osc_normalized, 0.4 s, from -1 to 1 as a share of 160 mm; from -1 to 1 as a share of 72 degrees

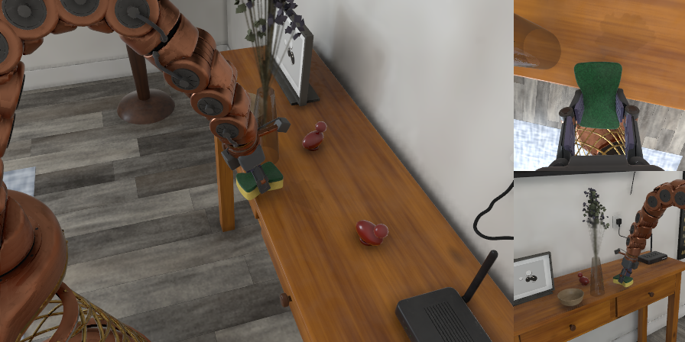R 482 -349 65, 28 -12 -95, -52 -85 -5, 44. Camera -174 -691 793, 64 34 -69, 47 -88 1

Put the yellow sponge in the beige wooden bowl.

[-0.041, 0.076, 0.037, 0.003, -0.002, 0.000, 0.13]
